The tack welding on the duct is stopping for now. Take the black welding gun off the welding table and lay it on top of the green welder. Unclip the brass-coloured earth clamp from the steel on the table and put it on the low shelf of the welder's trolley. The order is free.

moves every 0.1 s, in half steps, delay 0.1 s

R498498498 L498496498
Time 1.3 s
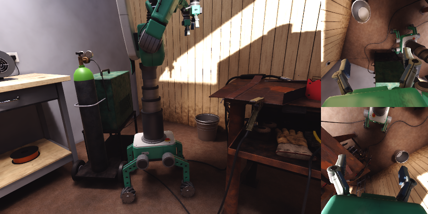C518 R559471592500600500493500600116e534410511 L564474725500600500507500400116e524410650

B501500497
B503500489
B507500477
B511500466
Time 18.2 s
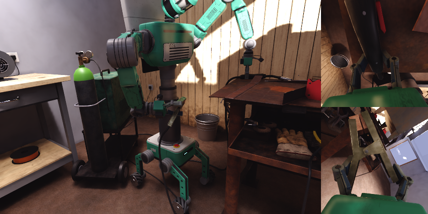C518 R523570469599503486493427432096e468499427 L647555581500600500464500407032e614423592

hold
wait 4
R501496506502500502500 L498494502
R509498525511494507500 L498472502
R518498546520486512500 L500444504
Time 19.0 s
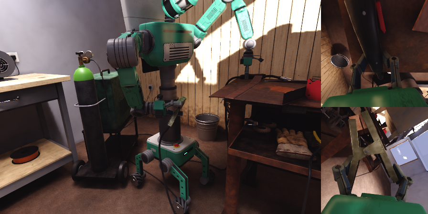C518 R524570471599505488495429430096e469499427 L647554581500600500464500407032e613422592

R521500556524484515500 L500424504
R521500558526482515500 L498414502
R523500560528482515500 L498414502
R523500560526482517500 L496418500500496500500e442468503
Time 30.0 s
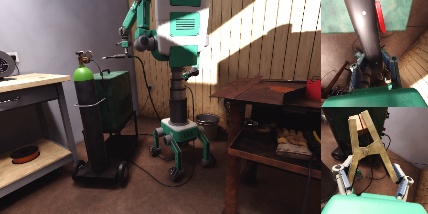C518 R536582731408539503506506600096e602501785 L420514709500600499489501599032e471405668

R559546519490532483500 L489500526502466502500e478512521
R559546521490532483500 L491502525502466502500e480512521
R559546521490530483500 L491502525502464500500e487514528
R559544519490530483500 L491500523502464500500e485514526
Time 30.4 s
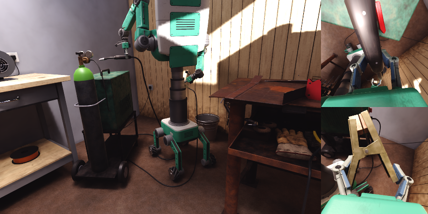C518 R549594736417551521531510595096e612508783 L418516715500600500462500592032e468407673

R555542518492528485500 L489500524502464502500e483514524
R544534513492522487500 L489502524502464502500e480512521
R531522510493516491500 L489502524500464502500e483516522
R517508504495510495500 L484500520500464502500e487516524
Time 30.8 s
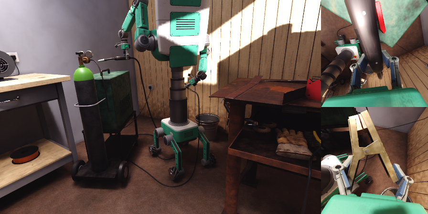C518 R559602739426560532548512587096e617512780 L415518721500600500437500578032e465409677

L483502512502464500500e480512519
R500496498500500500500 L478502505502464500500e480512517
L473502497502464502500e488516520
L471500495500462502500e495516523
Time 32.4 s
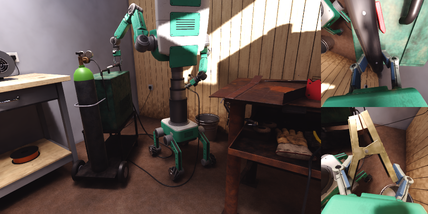C518 R560602739427560533549511586096e618512780 L394535723500600500401500485032e450423693

L502544496
L502536498
L500530496
L500516496498498500500
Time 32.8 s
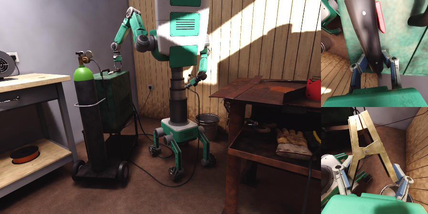C518 R560602739427560533549511586096e618512780 L394545723500600501401500485032e445428696

hold
hold
hold
hold
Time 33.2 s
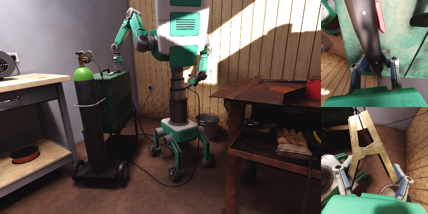C518 R560602739427560533549511586096e618512780 L394546723499600500401499485032e446429697

hold
R498496498
hold
hold
hold
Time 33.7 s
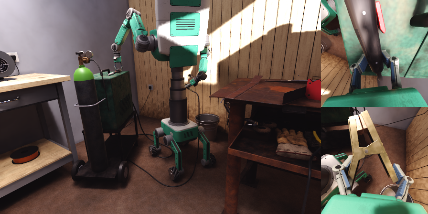C518 R560602739427560533549511586096e618512780 L394546723499600500401499485032e446429697

L500492498500500502500
hold
L500494496
hold
L500492498
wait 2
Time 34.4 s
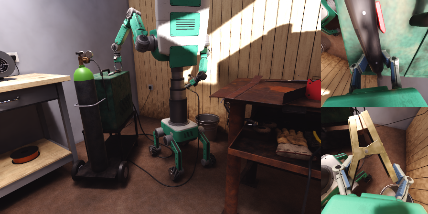C518 R560602739427560533549511586096e618512780 L394545723499600500401499485032e446428697

hold
L500492498
hold
hold
hold
L500498496500500500526
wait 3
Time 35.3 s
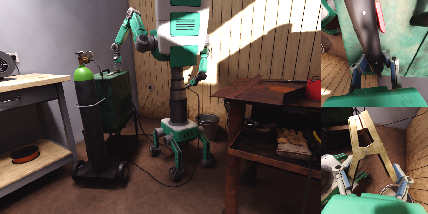C518 R560602739427560533549511586096e618512780 L394546723499600500401499486034e446428697

hold
hold
hold
hold
hold
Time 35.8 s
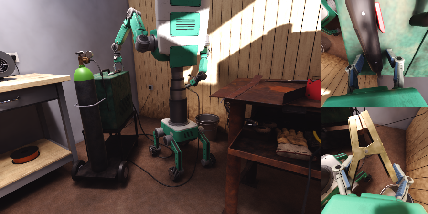C518 R560602739427560533549511586096e618512780 L394545723499600500401499485058e446428697

hold
R502496498 L500496498
R519502504495512495500 L500476496500498498500
R542508513493524489500 L500450496
R554512516490528485500 L499424494500500498500
R556514517490530485500 L499408494500502498500
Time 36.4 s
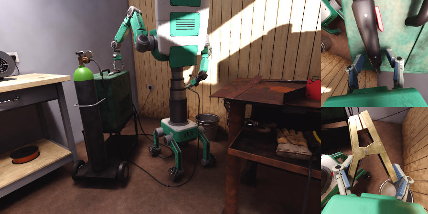C518 R567605742437567540562511578096e623512779 L394536723500600500401500485058e450424694

R556514517490532485500 L501404492500506500500
R556514517490532485500 L504404485500510500500
R556514515490532485500e523490493 L510404479500516498500
R556514515490530485500e522486495 L511406473500522498500
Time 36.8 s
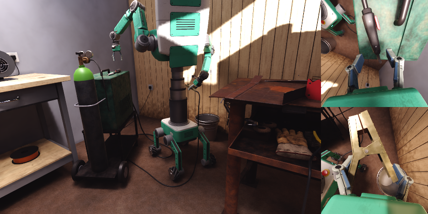C518 R580609747456576549580508560096e630511776 L396514720500600500400500493058e458415685

R554514516490530485500e522486495 L514410468500526500500
R554512516490530485500e521486493 L518412464500530500500
R548510514492528487500 L518410462500532498500
R538508512495522491500 L518412462500532498500
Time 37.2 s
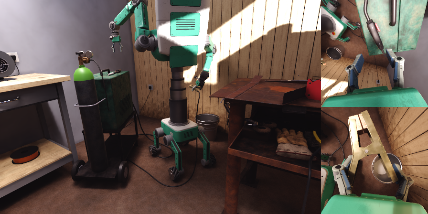C518 R592613750476583551592502540096e634509775 L400495713500600500401500515058e465406671

R521502506495512495500 L516414462500532498500
R506496501498504498500 L518412464500532498500
L516420466500528500500e528488462
L512430468500524500500e544502497
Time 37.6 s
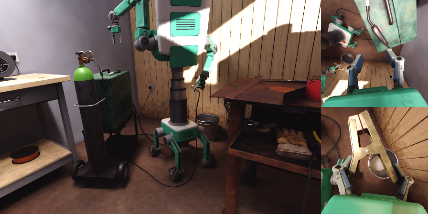C518 R595614751482584551594499535096e635508775 L403476705500600501407500538058e472402659

L511446476500520498500e542510517
R500496498 L508462485500514498500e528510519
L503480492500506500500
hold
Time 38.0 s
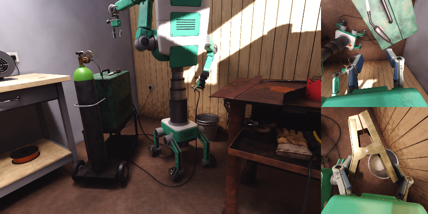C518 R595614751481584551594500535096e635508775 L406467702500600501412500547058e479403661

hold
hold
L498498496
hold
L497498494
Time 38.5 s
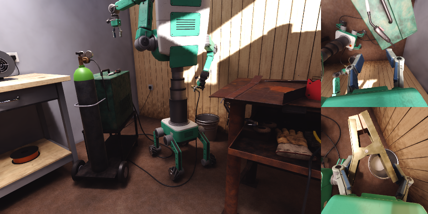C518 R595614751482584551594499535096e635508775 L405467702501600501412500547058e479403661

L497500494
hold
L498498496
hold
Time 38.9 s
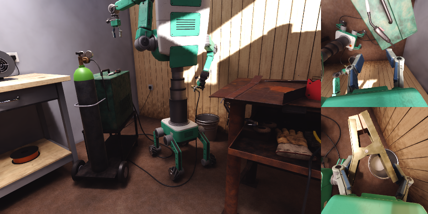C518 R595614751481584551594499535096e635508775 L405468702501600501412500547058e478403661

hold
B500501502
B499503507
B498507516
B497512525
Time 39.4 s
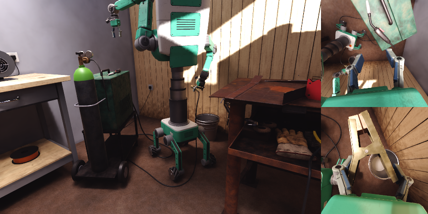C518 R592614752480584550593500537096e631508776 L404467698500600500411500545058e477403659

B496516534
B495520543
B494523550
B493526556
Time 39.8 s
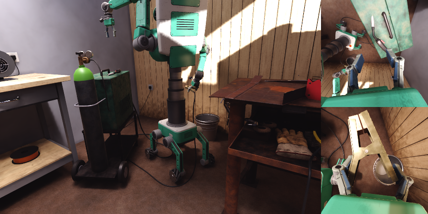C518 R573614753474584547587500549096e609508782 L392468675500600501406500533058e470403645

B492528563
B491530568
B491532572
B490534576
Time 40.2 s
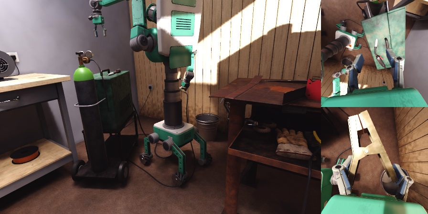C518 R543614749465584541576499566096e572508785 L382468636500600501401500513058e465403623

B490535579
B489536580
B489536580
B489536580
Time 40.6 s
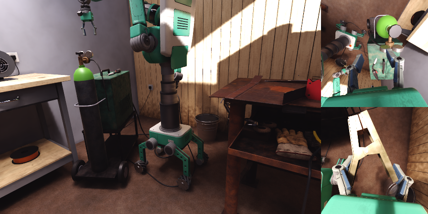C518 R509614737456584531557499582096e529508779 L381468588500600501401500489058e464403596

B490535577
B491533574
B491531571
B491530566
